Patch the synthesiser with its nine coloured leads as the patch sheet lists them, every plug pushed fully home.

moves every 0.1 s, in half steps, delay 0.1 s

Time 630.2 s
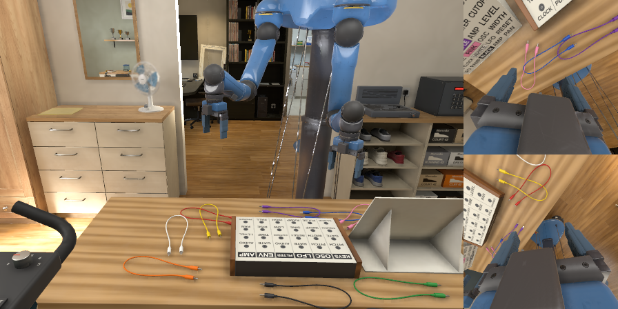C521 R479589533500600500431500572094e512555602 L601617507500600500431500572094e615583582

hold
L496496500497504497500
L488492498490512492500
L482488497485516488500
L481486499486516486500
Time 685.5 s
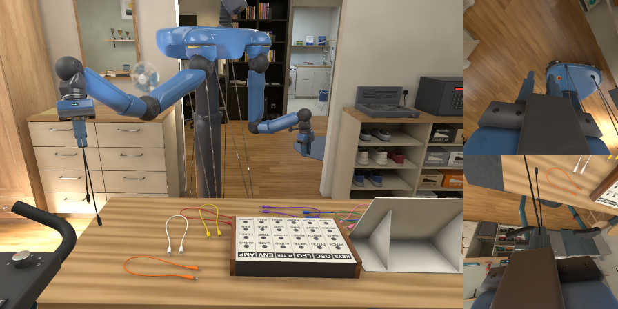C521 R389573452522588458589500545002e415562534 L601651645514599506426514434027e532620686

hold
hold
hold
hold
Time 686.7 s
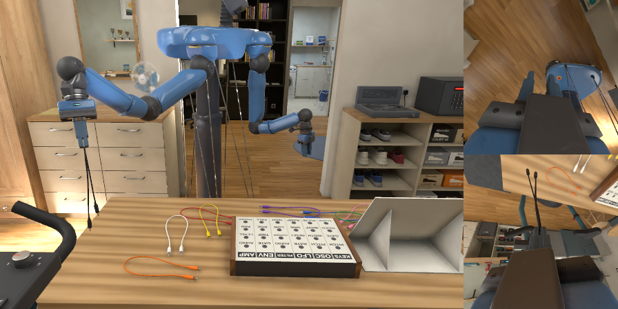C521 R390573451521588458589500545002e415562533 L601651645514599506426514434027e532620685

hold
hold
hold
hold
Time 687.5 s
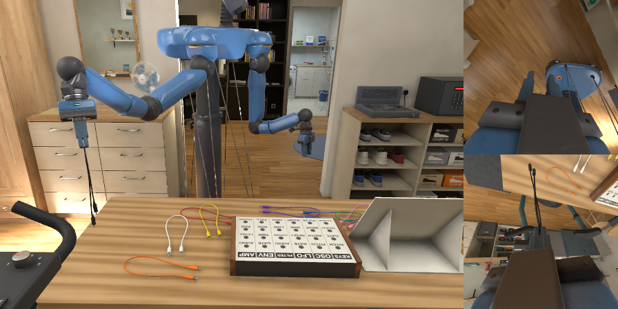C521 R390573451521588458589500545002e415562533 L601651645514599506426514434027e532620685

hold
hold
hold
hold
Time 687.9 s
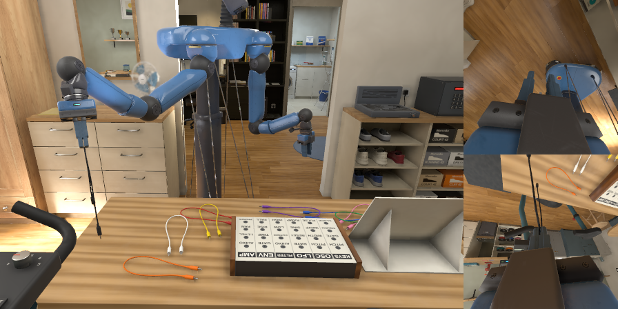C521 R390573451521588458589500545002e415562533 L601651645514599506426514434027e532620685

hold
hold
hold
hold
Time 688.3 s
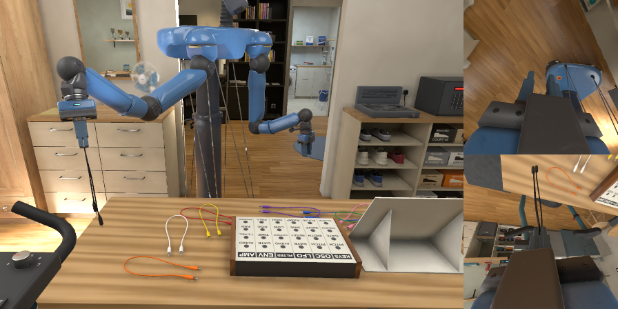C521 R390573451521588458589500545002e415562533 L601651645514599506426514434027e532620685

hold
hold
hold
hold
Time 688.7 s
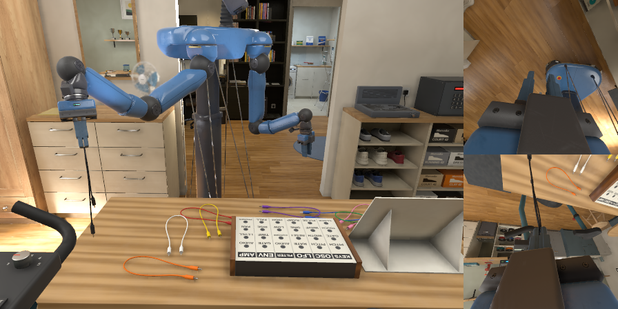C521 R390573451521588458589500545002e415562533 L601651645514599506426514434027e532620685

hold
hold
hold
hold
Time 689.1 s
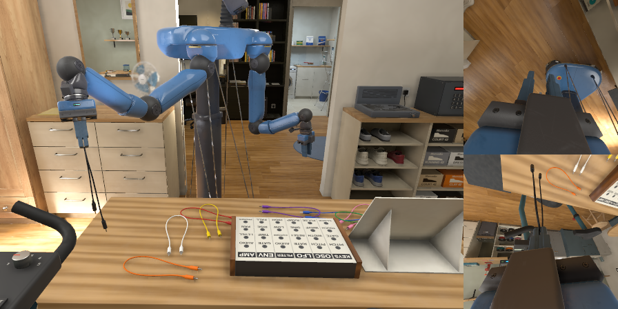C521 R390573451521588458589500545002e415562533 L601651645514599506426514434027e532620685

hold
hold
hold
hold
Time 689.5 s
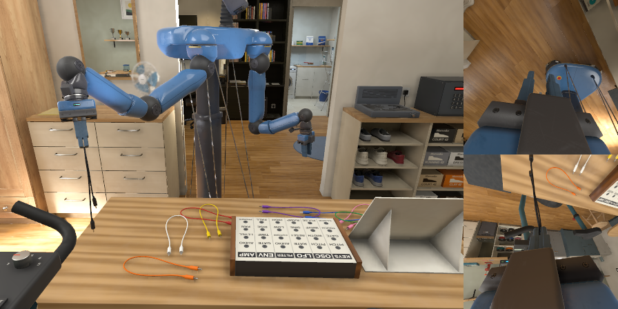C521 R390573451521588458589500545002e415562533 L601651645514599506426514434027e532620685

hold
hold
hold
hold
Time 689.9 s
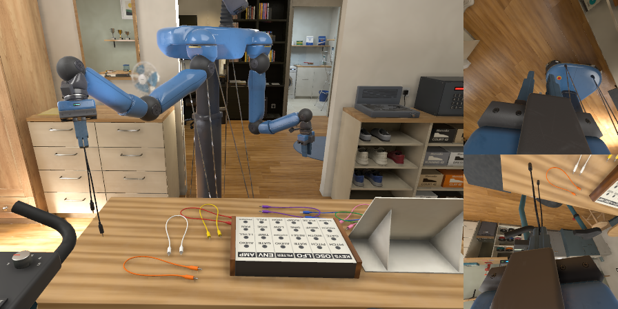C521 R390573451521588458589500545002e415562533 L601651645514599506426514434027e532620685

hold
hold
hold
hold
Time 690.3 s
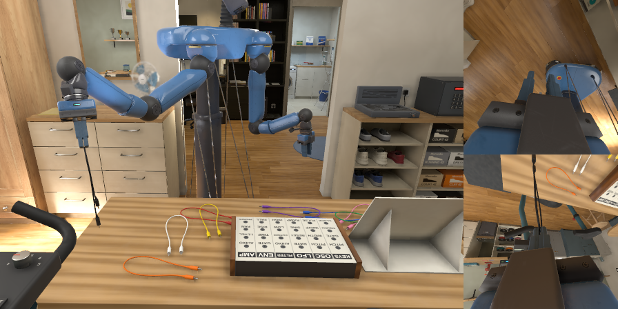C521 R390573451521588458589500545002e415562533 L601651645514599506426514434027e532620685

hold
hold
hold
hold
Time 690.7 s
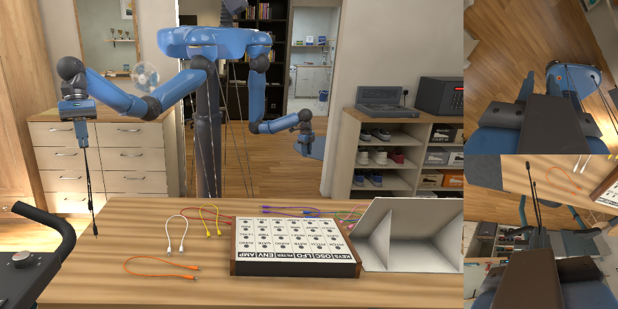C521 R390573451521588458589500545002e415562533 L601651645514599506426514434027e532620685

hold
hold
R501506498499492508500
R500514494497484518500
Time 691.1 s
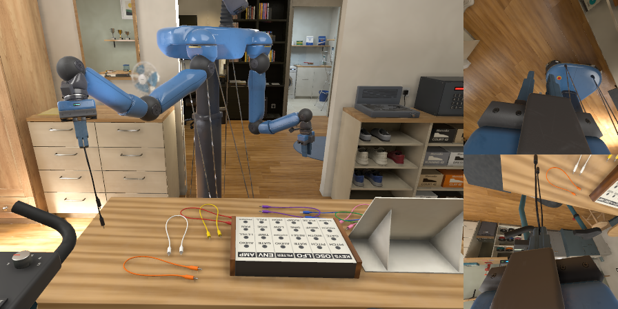C521 R390573451521588458589500545002e415562533 L601651645514599506426514434027e532620685

R501518492496480522500
R500518494496478522500
R500518494498478523500
R500518494498478523500
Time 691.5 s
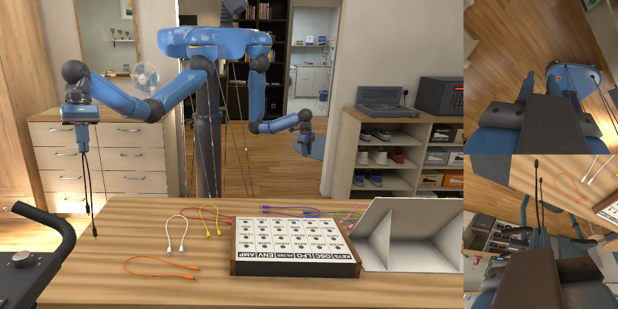C521 R390577450514590459581514558002e418565533 L601651645514599506426514434027e532620685

R500516496498476523500
R501516496500476522500
R501516496500478522500
R500518496500478522500
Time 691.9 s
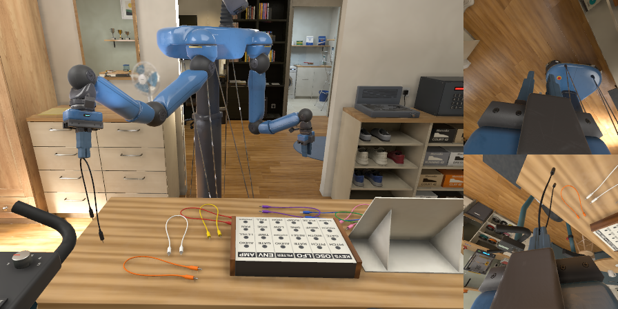C521 R390581448506591459565527571002e421568533 L601651645514599506426514434027e532620685

R500518496500478522500
R500518496502478522500
R500520496502476522500
R501524496503476520500
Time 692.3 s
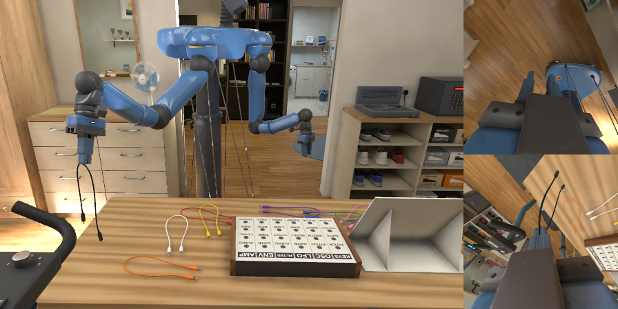C521 R390585447497592460547536580002e424571533 L601651645514599506426514434027e532620685

R501528496506476519500
R500534496506476519500
R500542496506478517500
R501546496506480513500
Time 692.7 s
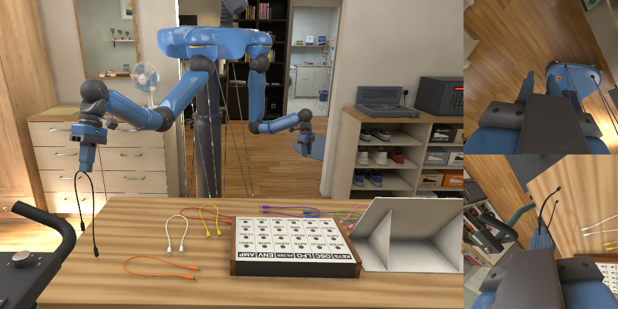C521 R390592446490592462525539589002e427574533 L601651645514599506426514434027e532620685

R501542498507482509500
R500536504505486508500
R502524522502492505500
R504512546501498503500
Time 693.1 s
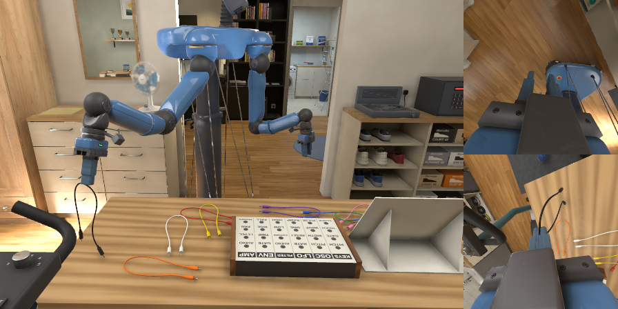C521 R390601446488593465509536593002e429576534 L601651645514599506426514434027e532620685

R506508579
R511514607502500501500
R513522623501500503500
R514530625501502503500
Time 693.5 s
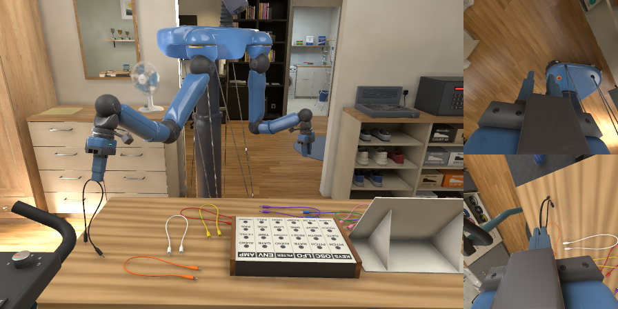C521 R392604462486593465508536593002e431590544 L601651645514599506426514434027e532620685

R514542625503502503500
R515552623503502503500
R513560618506502502500
R512568614509500499500
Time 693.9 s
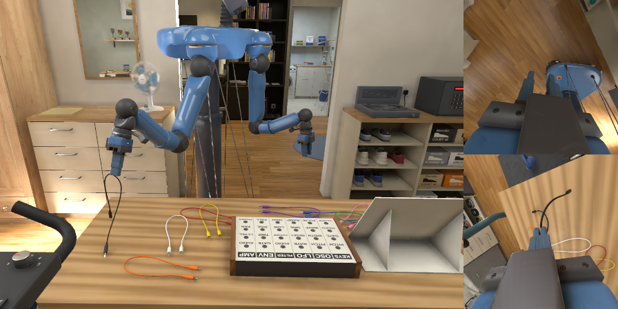C521 R395613489483592466508536593002e437607564 L601651645514599506426514434027e532620685

R513580608514500497500
R513590601518502492500
R511600590525502486500
R509610578528500483500
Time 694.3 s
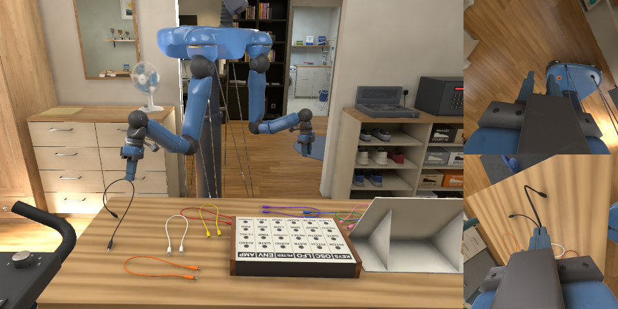C521 R398630513485596475509527596002e446616583 L601651645514599506426514434027e532620685

R506618562529500481500
R506616547524500481500
R506596530516500487500
R502570516509500493500
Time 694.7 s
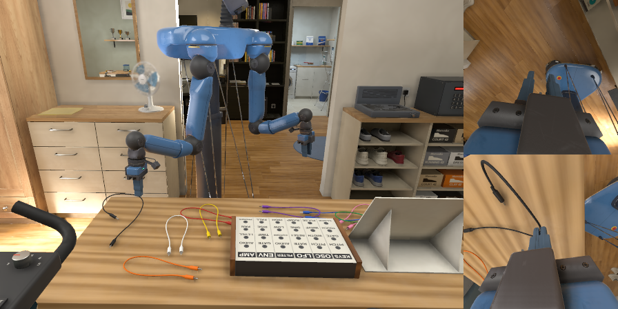C521 R399656528499600495511505599002e449618590 L601651645514599506426514434027e532620685

R501546509
R502530507503500499500
R501514503
R500504500
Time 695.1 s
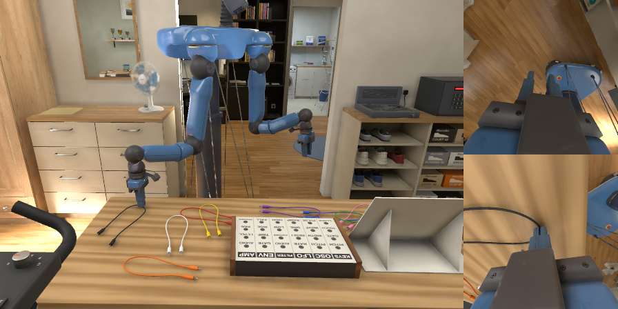C521 R400668530503600500511500599002e449618591 L601651645514599506426514434027e532620685

hold
hold
R500498500500500500522
hold
hold
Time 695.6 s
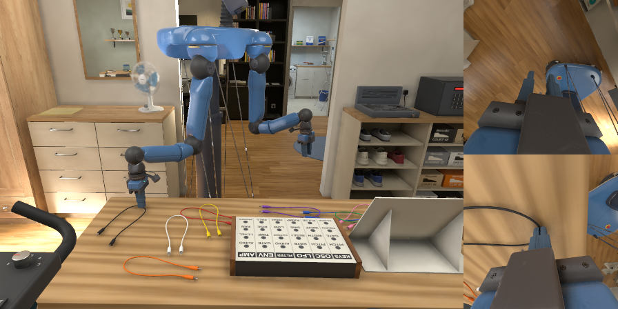C521 R400668530503600500511500599002e449618591 L601651645514599506426514434027e532620685

R500500500
hold
hold
R500488500497500501500
